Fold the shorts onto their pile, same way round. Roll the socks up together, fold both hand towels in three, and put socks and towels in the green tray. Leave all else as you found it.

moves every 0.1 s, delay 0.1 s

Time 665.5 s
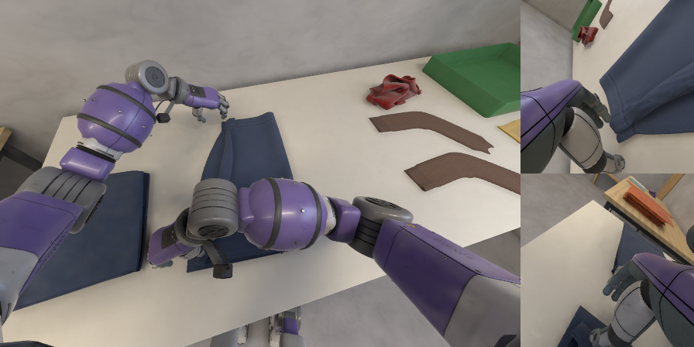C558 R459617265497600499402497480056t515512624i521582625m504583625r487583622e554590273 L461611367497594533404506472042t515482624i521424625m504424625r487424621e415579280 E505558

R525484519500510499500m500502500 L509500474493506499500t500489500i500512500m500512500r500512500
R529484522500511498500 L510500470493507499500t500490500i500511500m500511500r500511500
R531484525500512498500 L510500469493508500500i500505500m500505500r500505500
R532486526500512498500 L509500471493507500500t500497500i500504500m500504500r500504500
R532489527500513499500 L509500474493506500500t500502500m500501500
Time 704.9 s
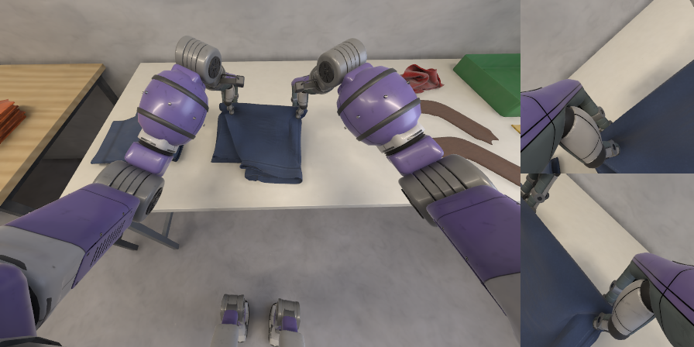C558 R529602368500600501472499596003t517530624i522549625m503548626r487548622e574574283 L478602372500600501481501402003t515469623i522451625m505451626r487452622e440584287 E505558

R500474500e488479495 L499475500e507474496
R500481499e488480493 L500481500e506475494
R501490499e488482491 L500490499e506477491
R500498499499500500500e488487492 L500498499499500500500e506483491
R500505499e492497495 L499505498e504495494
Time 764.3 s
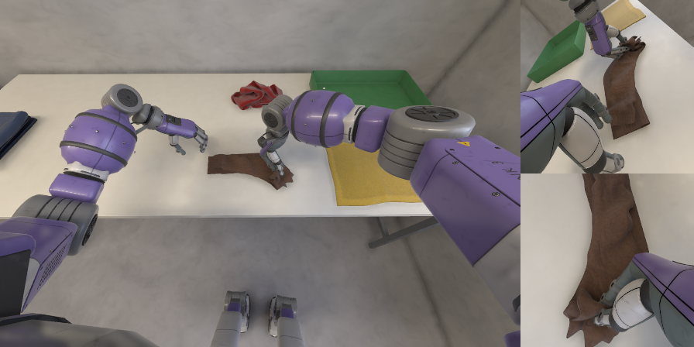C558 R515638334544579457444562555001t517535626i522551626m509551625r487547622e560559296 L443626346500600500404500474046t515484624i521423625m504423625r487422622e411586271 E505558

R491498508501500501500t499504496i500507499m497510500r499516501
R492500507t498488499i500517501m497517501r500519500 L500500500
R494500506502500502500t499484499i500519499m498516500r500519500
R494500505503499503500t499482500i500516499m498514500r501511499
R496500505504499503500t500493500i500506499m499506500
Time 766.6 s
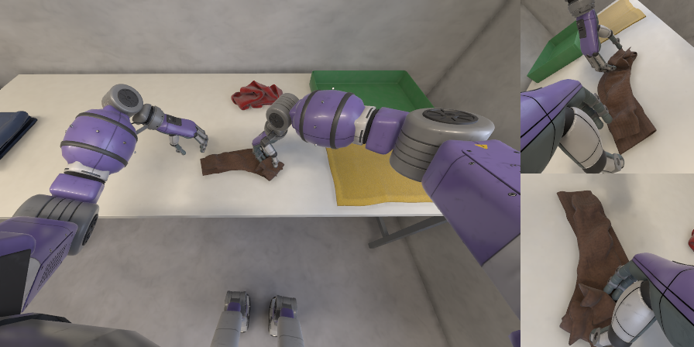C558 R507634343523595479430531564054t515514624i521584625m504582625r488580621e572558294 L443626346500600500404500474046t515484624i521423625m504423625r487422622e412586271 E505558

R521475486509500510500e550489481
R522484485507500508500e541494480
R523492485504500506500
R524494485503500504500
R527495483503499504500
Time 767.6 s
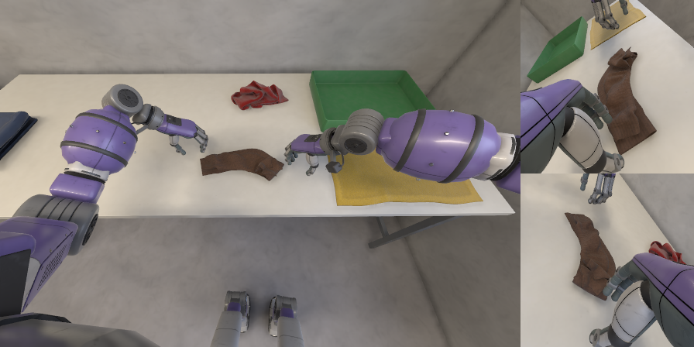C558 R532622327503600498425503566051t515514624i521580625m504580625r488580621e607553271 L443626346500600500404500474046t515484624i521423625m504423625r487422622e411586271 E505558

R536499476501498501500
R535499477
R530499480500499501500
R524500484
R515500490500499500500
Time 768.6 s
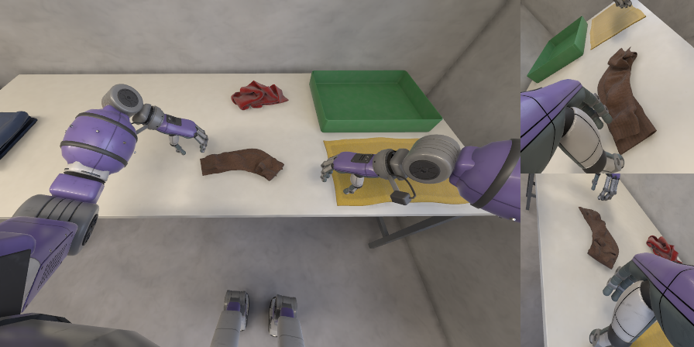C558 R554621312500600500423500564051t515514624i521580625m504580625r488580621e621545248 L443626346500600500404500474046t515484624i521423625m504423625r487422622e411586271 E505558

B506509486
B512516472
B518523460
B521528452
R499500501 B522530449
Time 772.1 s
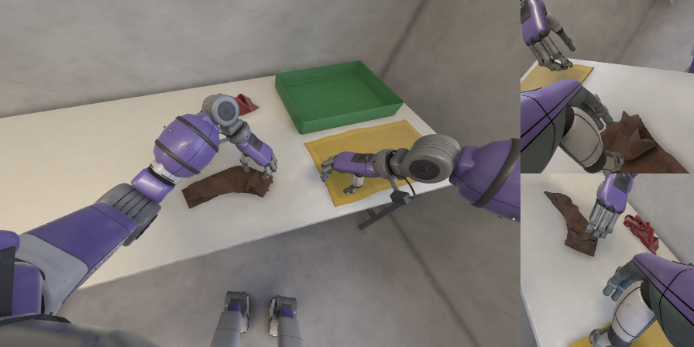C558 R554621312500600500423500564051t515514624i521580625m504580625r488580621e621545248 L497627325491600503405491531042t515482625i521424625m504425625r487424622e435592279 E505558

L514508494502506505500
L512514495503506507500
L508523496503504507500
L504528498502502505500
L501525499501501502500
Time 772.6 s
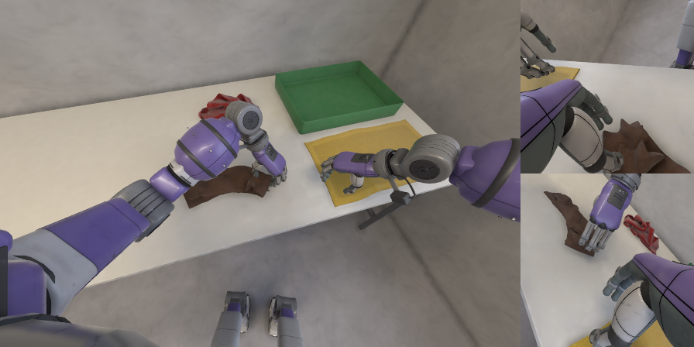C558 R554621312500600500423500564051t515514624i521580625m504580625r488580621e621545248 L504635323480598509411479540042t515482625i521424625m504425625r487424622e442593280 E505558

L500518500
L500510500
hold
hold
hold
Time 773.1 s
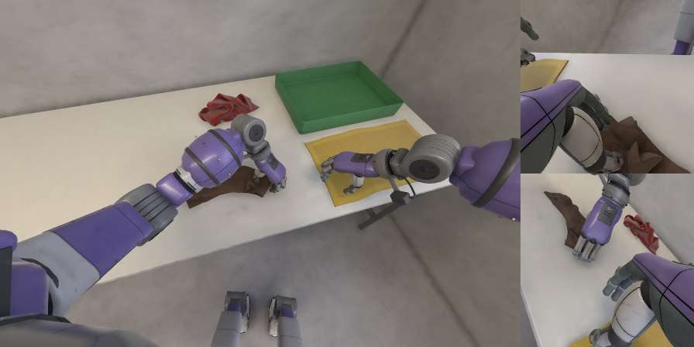C558 R554621312500600500423500564051t515514624i521580625m504580625r488580621e621545249 L504642323480597509411478540042t515482625i521425625m504425625r487424622e443594280 E505558

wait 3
L498501501500500499500t500497500i500501501m500502501r500503500
L496501502499500498500t500494499i500504500m500504500r500505500
L495501502498500497500t500494500m500505500r500505500
L495502502498500496500t500495500i500506500m500506500r500506500
L496501502499500496500t500496500m500505500r500506500
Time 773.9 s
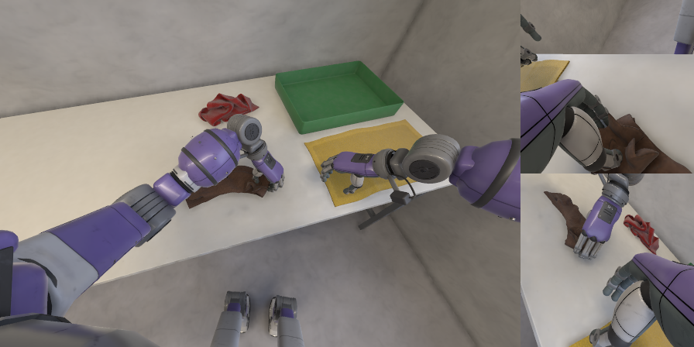C558 R554621312500600500423500564051t515514624i521580625m504580625r488580621e621545248 L503642323483598507411482541033t515477624i521429625m504429625r487429622e442594279 E505558

L496501502499500497500t500496500i500504500m500505500r500506500
L496501502498500497500t500496500i500506500m500505500r500506500
L496502502498500497500t500496500m500505500r500506500
L495503502498500496500t500496500i500505500m500505500r500506500
L495503502t500496500i500506500m500506500r500506500
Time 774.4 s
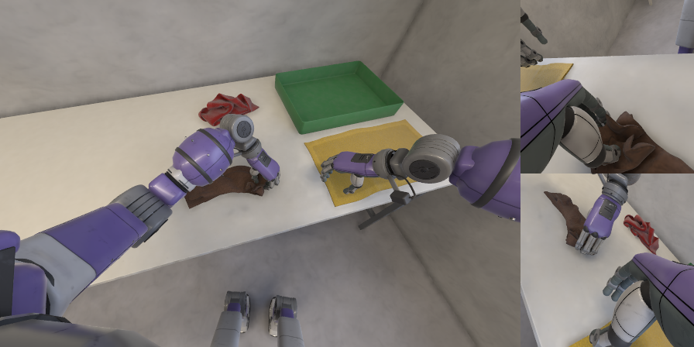C558 R554621312500600500423500564051t515514624i521580625m504580625r488580621e621545249 L501642324490599505410489541019t515471624i521436626m504437626r487439622e440594279 E505558

L497503501499499498500t500497500i500506500m500506500r500506500
L498503501t500497500i500506499m500506499r500506500
Lt500496500i500507499m500507499r500506499
Li500507499m500507499r500506499
Lt499500500r500506500
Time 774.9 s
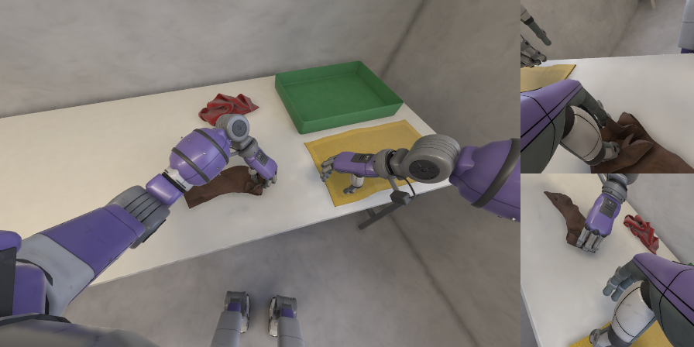C558 R554621312500600500423500564051t515514624i521580625m504580625r488580621e621545249 L500642325492600504409491541011t515468625i522442626m504444626r487447622e439594279 E505558

Li499507499m500507499r500505500
Li499508499m500507499r500504500
Lt500499500m500507499
Li500508499m501507499
Lt500492498i500506498m501504498
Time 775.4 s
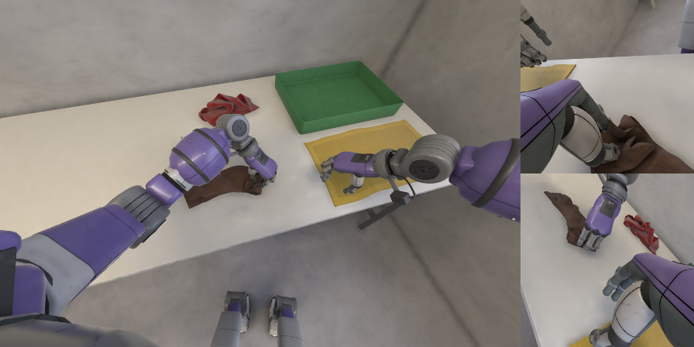C558 R554621312500600500423500564051t515514624i521580625m504580625r488580621e621545249 L500642325492600504409491541009t515472625i521446626m503449627r487452622e439594279 E505558

Lt502478494i499513495m501508496
Lt503464486i498519491m501511493
Lt506454477i497524487m502514491
Lm502514492
hold
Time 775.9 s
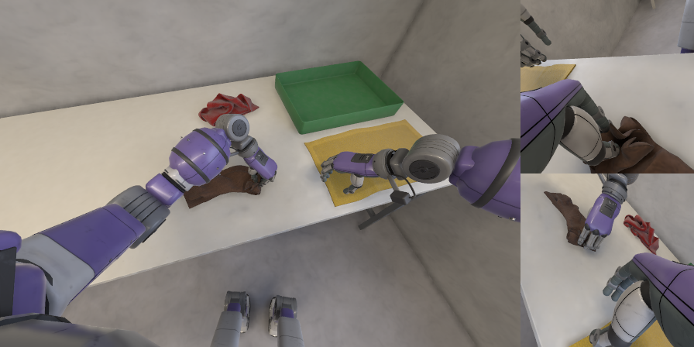C558 R554621312500600500423500564051t515514624i521580625m504580625r488580621e621545249 L500642325492600504409491541004t515469624i521449626m502451626r487452622e439594279 E505558

Lt506456478i497526486
Lm502515492
hold
Lm502516491
Lt506456477i496527485
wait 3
L499500500499500498500
L498495501497499495500
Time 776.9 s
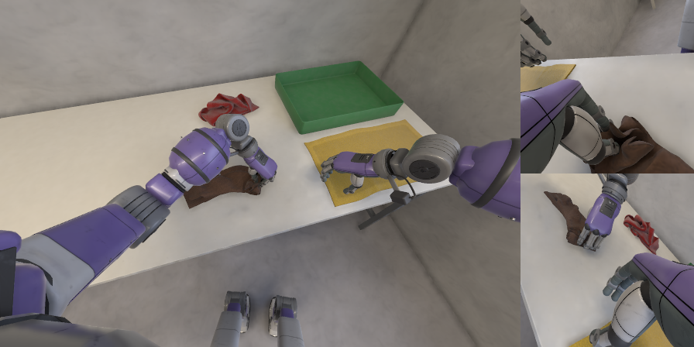C558 R554621312500600500423500564051t515514624i521580625m504580625r488580621e621545249 L500642325492600504409491541003t515468624i522449626m503450627r487452622e439594279 E505558

L496491502496498491500
L495487503495497489500
L494486503495497487500
L493488503494497487500
L492492503494496486500
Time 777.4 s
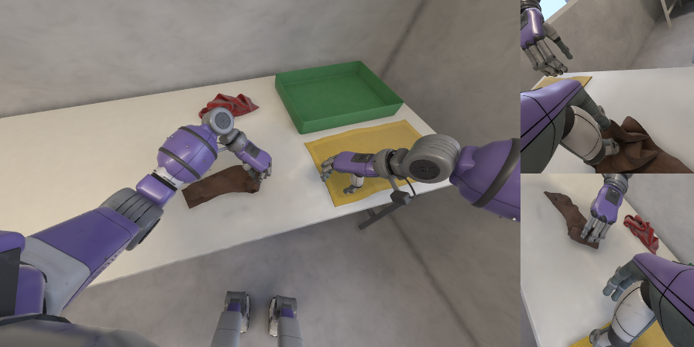C558 R554621312500600500423500564051t515514624i521580625m504580625r488580621e621545248 L498636325511599496408512537003t515467624i522449626m503450627r487452622e436594277 E505558

L491494503495495486500
L489495504495495486500
L487496504495495486500
L486498504496495486500
L486499504496495486500
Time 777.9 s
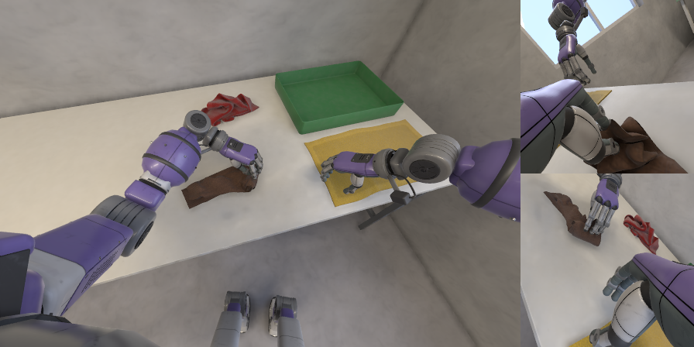C558 R554621312500600500423500564051t515514624i521580625m504580625r488580621e621545248 L494632327536593489411538527003t515467624i522449626m503450627r487452622e433595274 E505558

L486500503496494486500
L487502502496494487500
L487505502497494487500
L487507502497494486500
L487509502498494487500
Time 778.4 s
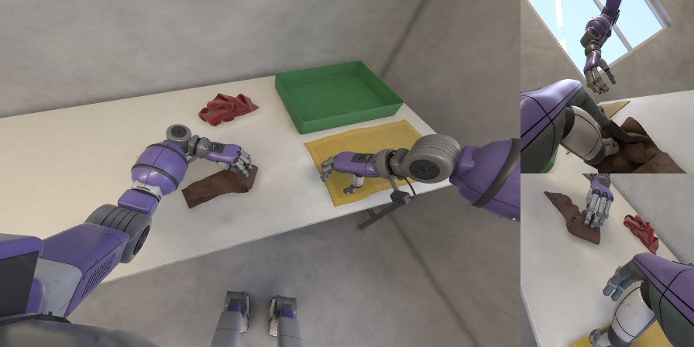C558 R554621312500600500423500564051t515514624i521580625m504580625r488580621e621545248 L487633328560579489422561515003t515467624i522448626m503450627r487452622e431597271 E505558

L488509501498495488500
L490509500499496491500
L493507500499497494500
L497503500500498496500
hold
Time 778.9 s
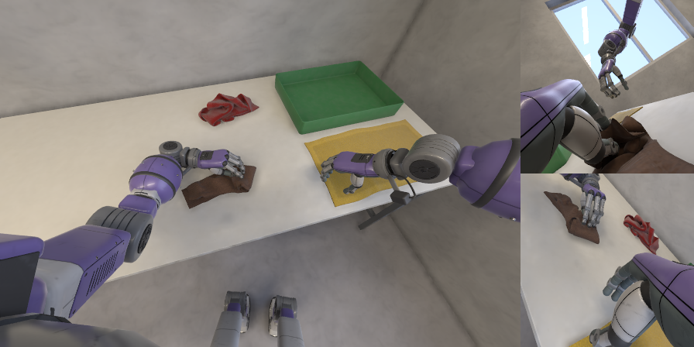C558 R554621312500600500423500564051t515514624i521580625m504580625r488580621e621545248 L482636329574567493433574507003t514467624i522448626m503449627r487452622e432597271 E505558

L501500500500500500500
hold
hold
hold
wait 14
L499500500500500506500t506461481i496525488m503514492r500499500
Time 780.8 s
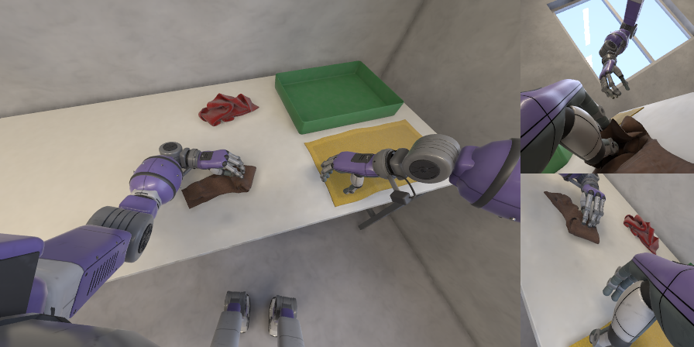C558 R554621312500600500423500564051t515514624i521580625m504580625r488580621e621545248 L483636329574567493433574507003t514467624i522448626m503449627r487452622e432597271 E505558

L498499501501500511500t503479492i498506496m501498497r499488501
L497499500502500514500t501506500i499484500m500480499r499477501
L496500500502500514500t501519501i499475500m501473500r500477500
L497500500501500514500t502523500i499477498m502478498
L497500501501500514500t501517500i500483498r502490499
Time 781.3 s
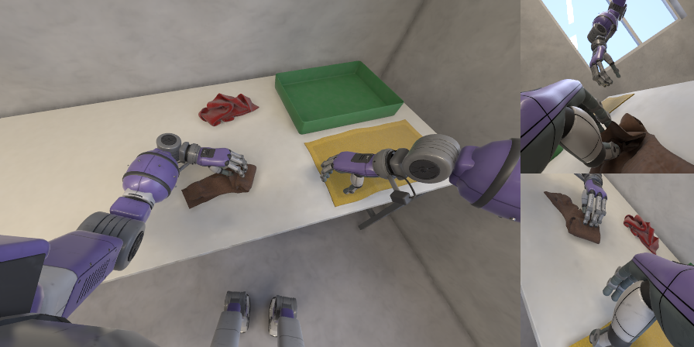C558 R554621312500600500423500564051t515514624i521580625m504580625r488580621e621545248 L480637329556583494418556509039t515480625i521427626m502425626r486428623e427597267 E505558

L497500501502500514500t500505499i500494499r501493499
L496500500502500514500i500499500m501500500
L496500500501500514500m500501501
L497501500501500514500
L497501501502500514500
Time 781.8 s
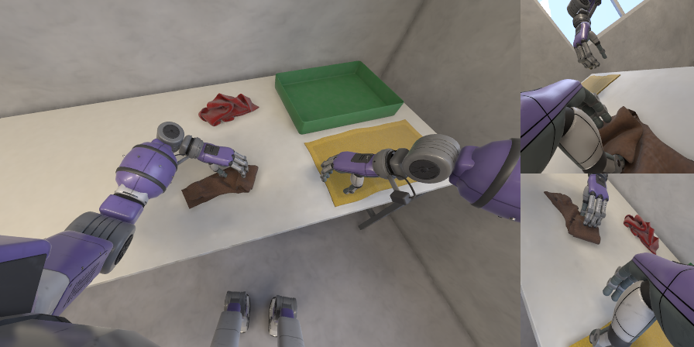C558 R554621312500600500423500564051t515514624i521580625m504580625r488580621e621545248 L478637330532595496406533510049t515485624i521421625m504422625r487421622e423596267 E505558

L497501501502500513500
L497500500501500508500
hold
hold
hold
L501497500500500502500
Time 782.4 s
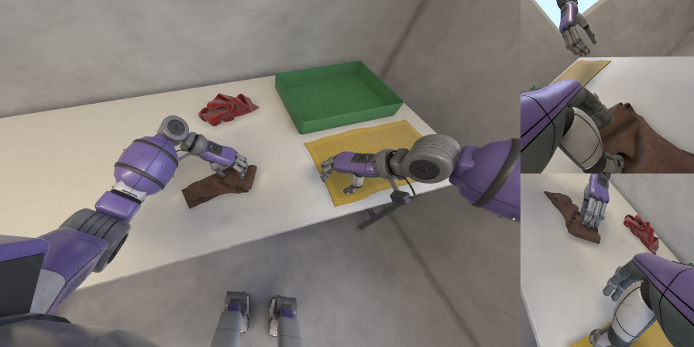C558 R554621312500600500423500564051t515514624i521580625m504580625r488580621e621545248 L476638330520598498403520510049t515485624i521421625m504422626r487421622e422595267 E505558

L502493500500500505500
L502489500501500509500
L503486500502500512500
L506486499502500513500
L509486499501499513500
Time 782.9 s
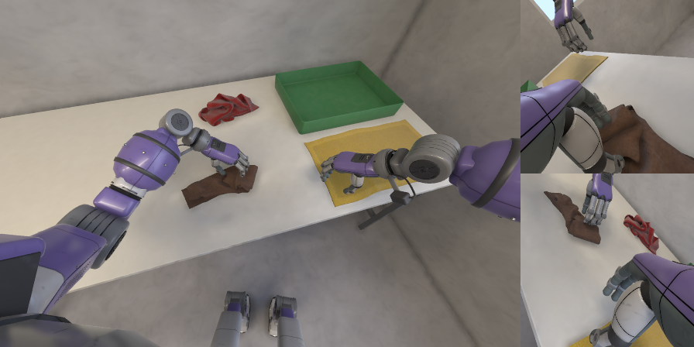C558 R554621312500600500423500564051t515514624i521580625m504580625r488580621e621545248 L477633330506600500401506510049t515485624i521421625m504422626r487421622e421593270 E505558

L515488499501499513500
L520490498501500512500
L519492498501501510500
L515494498501500507500
L508497499
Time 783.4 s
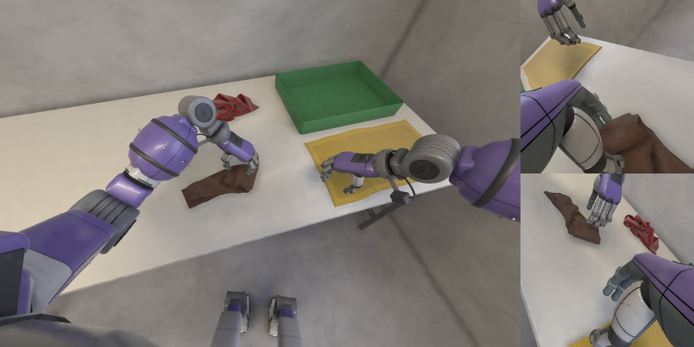C558 R554621312500600500423500564051t515514624i521580625m504580625r488580621e621545248 L484627329484599502402484510049t515485624i521421625m504422626r487421622e427591277 E505558

L503499499500500501500
L500500500
hold
hold
hold
L503503501500501501500t500498500m500501499r500501500
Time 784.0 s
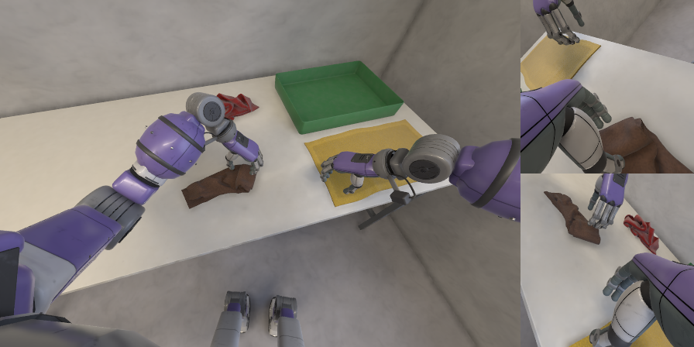C558 R554621312500600500423500564051t515514624i521580625m504580625r488580621e621545248 L486627329483598502402483510049t515485624i521421625m504422626r487421622e427591277 E505558

L507506501500503503500t500493500i500503500m500503499
L512510501500504504500t500498501i500500501m500501500
L513513502501504504500t500495500i500503500m500501500
L510516501501504503500t500503500i501500500m500499500
L506516501501502502500t500502500m500499500
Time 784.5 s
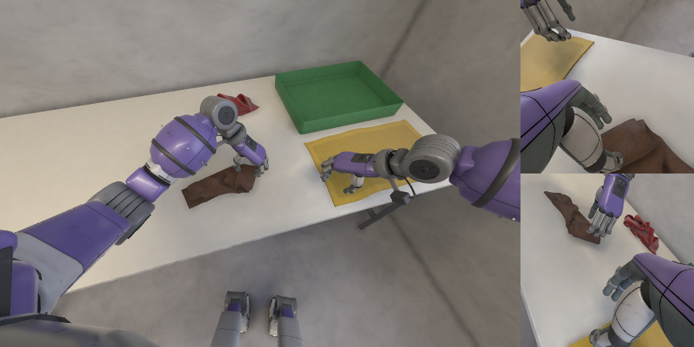C558 R554621312500600500423500564051t515514624i521580625m504580625r488580621e621545248 L490632330477597504404477515042t515481624i521423625m504424625r487422622e432591279 E505558

L503517500500501501500i500499500
L501518500
L500516500
L500511500
L500505499
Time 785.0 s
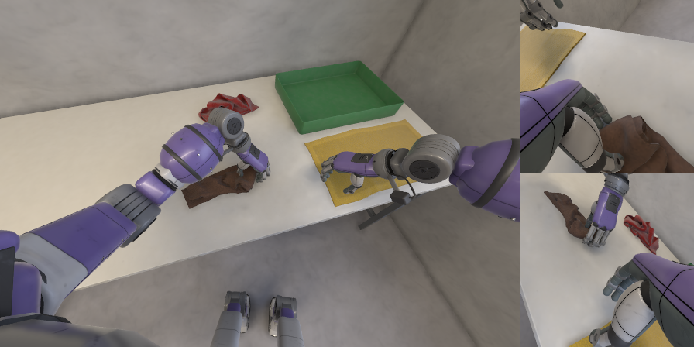C558 R554621312500600500423500564051t515514624i521580625m504580625r488580621e621545248 L491640330476597504404476517046t515483624i521423625m504423625r487422622e435592279 E505558

hold
hold
hold
L498501501500500499500t500496500i500503500m500504500r500504500
L496501501500500497500t500495500i500504500m500505500r500505500
L495501501499500496500t500495500i500504500r500505500
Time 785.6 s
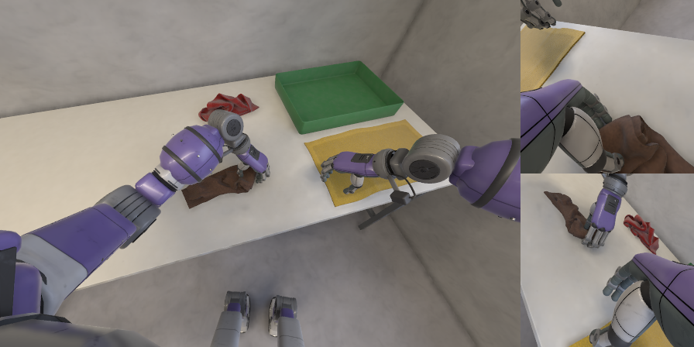C558 R554621312500600500423500564051t515514624i521580625m504580625r488580621e621545248 L491641330477597504404477517043t515482624i521424625m504424625r487424622e434593278 E505558

L495501501499500496500t500495500i500504500m500505500r500505500
L495501501499500496500t500496500i500504500m500505500r500505500
L495501501500500496500t500496500i500504500r500505500
L495501501499500496500t500496500i500504500m500505500r500505500
L495502501499500496500t500496500i500504500m500505500r500505500
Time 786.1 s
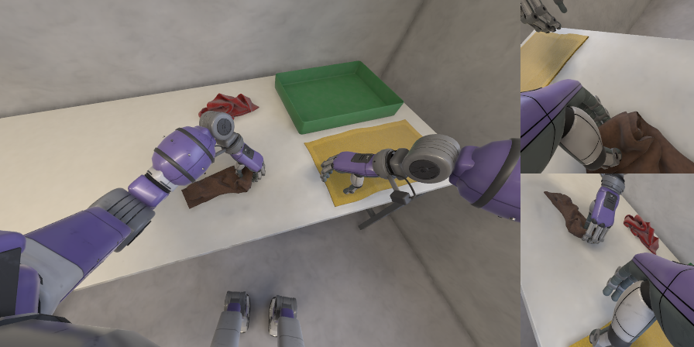C558 R554621312500600500423500564051t515514624i521580625m504580625r488580621e621545249 L489641330484599503403484517029t515475624i521430625m504432625r487432622e432593277 E505558

L495502501499500497500t500496500i500504500r500505500
L495503500499500497500t500496500i500504500m500505500r500505500
Lt500497500i500504500m500505500r500505500
L498503500500500499500t500497500i500504500m500505500r500506500
Lt500497500i500504500m500505500r500506500
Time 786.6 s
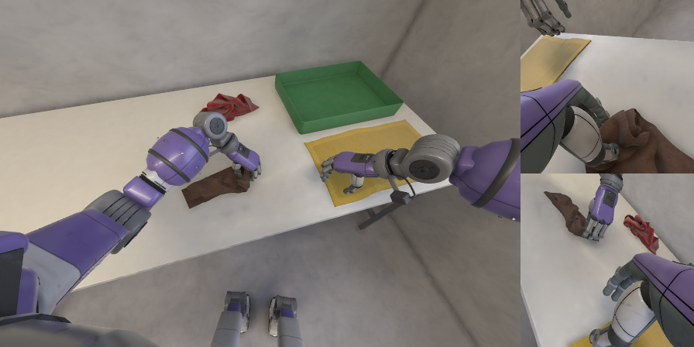C558 R554621312500600500423500564051t515514624i521580625m504580625r488580621e621545249 L487641331489599502402489517017t515469624i521436625m504439625r487440622e430593276 E505558

Lt500497500i500505500m500505500r500506500
Lt500496500i500505500m500506500r500506500
Lt500495500i500505500m500506499r500506500
Lt501500500i500506500m500507499r500506499
Li500506499m500507499r500506499
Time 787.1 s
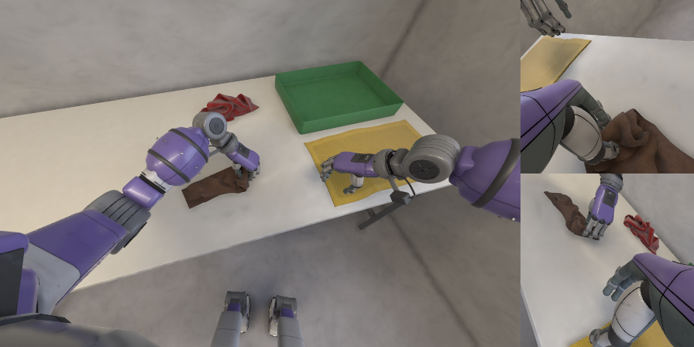C558 R554621312500600500423500564051t515514624i521580625m504580625r488580621e621545249 L487641331489599502402489517010t515469625i521442626m504445626r487449622e430593276 E505558

Lt500500499i500507499
L499503500i500507499m500507499
L499503500
Li500506499
Li500506499
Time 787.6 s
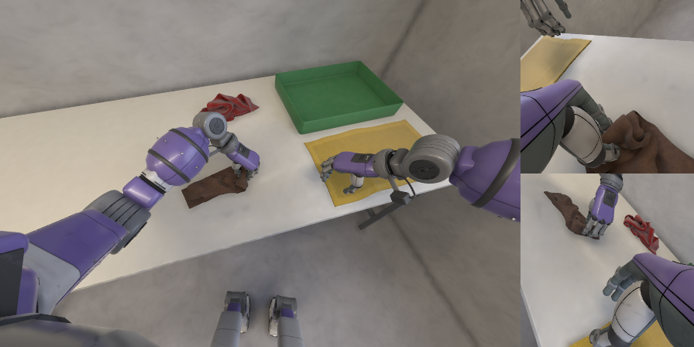C558 R554621312500600500423500564051t515514624i521580625m504580625r488580621e621545249 L487641330490599502402489517008t515472625i521448626m503451626r487453621e430593276 E505558

Lt501484496i499508497m501506497
Lt503469489i498516492m502510494
Lt506456479i497523488m502514492
Lt506455478i497522488m501514492
Li496521488
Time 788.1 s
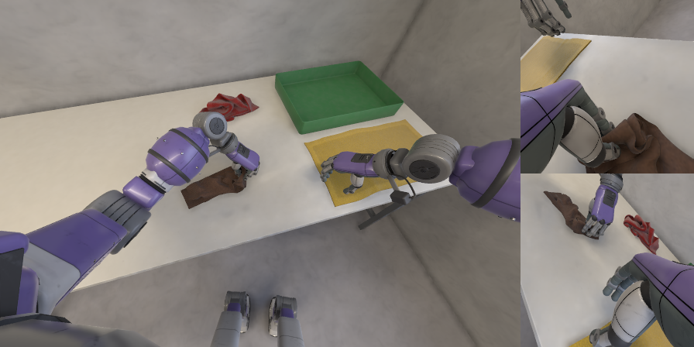C558 R554621312500600500423500564051t515514624i521580625m504580625r488580621e621545249 L487641331489599502402489517003t515470624i522451625m505452626r487453621e430593276 E505558

Lt506456478i496524487
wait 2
Lt506456478i497526486
hold
L499500500499499498500
L499497500499498495500
L497493500499497492500i497527486
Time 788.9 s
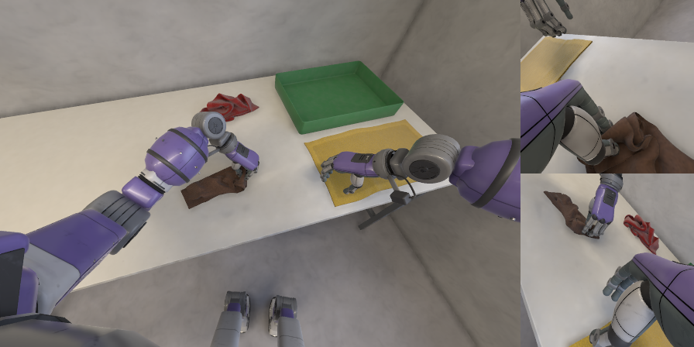C558 R554621312500600500423500564051t515514624i521580625m504580625r488580621e621545249 L487641330491600502402491516003t514468624i521449626m503451626r487453621e430593276 E505558

L496488500498495489500
L495487500498494487500
L495487500499494485500
L493490500499493485500
L492492500499492485500
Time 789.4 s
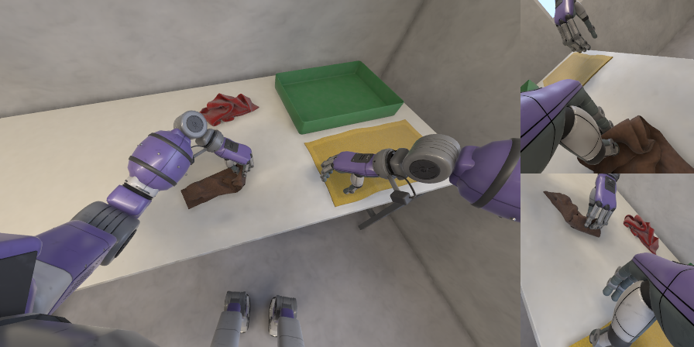C558 R554621312500600500423500564051t515514624i521580625m504580625r488580621e621545248 L485634330516599500401516505002t514468624i521449626m503451627r487453621e424595269 E505558

L492494499499492485500
L490496499500491485500
L489497499501491486500
L488498499501491486500
L488499499501491486500
